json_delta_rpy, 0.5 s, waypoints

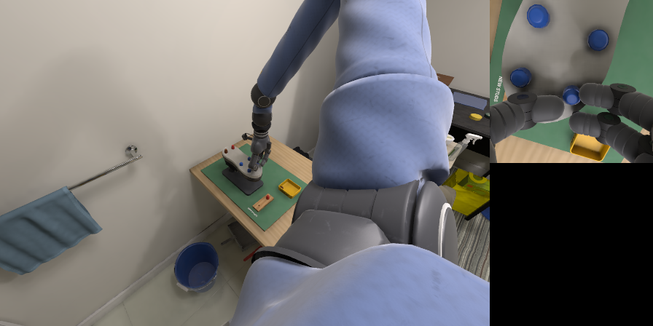R 502 -637 163, 0 0 -100, 17 -99 0, 8, tips 0 -18 159, 15 16 160, -15 9 160. Base. Head -50 44. Camera 108 -72 848, 46 -55 -70, -76 -65 0

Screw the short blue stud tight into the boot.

{"arm": {"position": {"x": 0.5, "y": 4.3, "z": 0.2}, "rotation": {"roll": -0.2, "pitch": -0.1, "yaw": -31.4}, "grip": 0.00, "thumb": {"thumb_x": 0.0, "thumb_y": 13.2, "thumb_z": -7.1}, "index": {"index_x": 0.0, "index_y": -10.8, "index_z": -4.8}, "middle": {"middle_x": 0.0, "middle_y": -7.2, "middle_z": -5.2}}}
